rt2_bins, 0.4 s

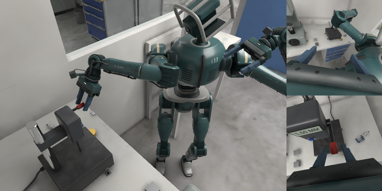R 334 -562 301, 40 -39 -83, -70 -72 0, 48. L 260 91 478, 23 -85 -47, -97 -26 -1, 110. Camera 965 -285 933, -74 0 -67, 0 100 0

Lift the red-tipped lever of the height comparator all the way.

0 129 127 127 128 128 128 236 128 128 128 128 128 128 0
